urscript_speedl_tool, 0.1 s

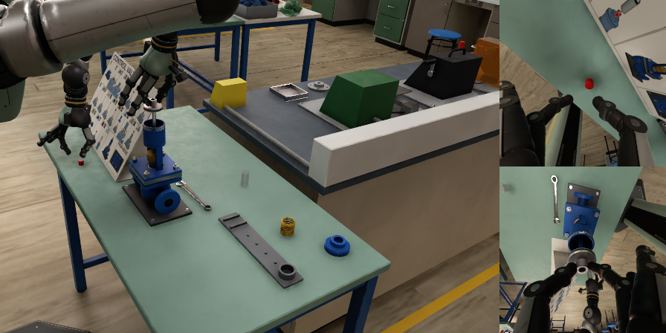R -210 463 1106, -21 96 16, -65 -2 -76, 14, tips 0 -17 144, 23 85 142, 0 15 146, -23 78 145. L -489 726 1277, -7 99 -15, 98 4 -19, 29, tips 0 24 145, 23 -100 131, 0 -22 146, -23 -103 129. Base. Camera 778, 4 50 86, 100 -7 0

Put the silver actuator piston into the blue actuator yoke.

speedl(in_tool([0.005, -0.004, 0.019, 0.00, 0.00, 0.00]), a=5) # right
rq_move(255) # right
set_thumb([0.000, 0.000, 0.000]) # right
set_index([0.000, 0.000, 0.000]) # right
set_middle([0.000, 0.000, 0.000]) # right
set_ring([0.000, 0.000, 0.000]) # right
speedl(in_tool([0.000, 0.000, 0.000, 0.00, 0.00, 0.00]), a=5) # left
rq_move(195) # left
set_thumb([0.000, 0.000, 0.000]) # left
set_index([0.000, 0.000, 0.000]) # left
set_middle([0.000, 0.000, 0.000]) # left
set_ring([0.000, 0.000, 0.000]) # left
set_base([0.000, 0.000, 0.00])
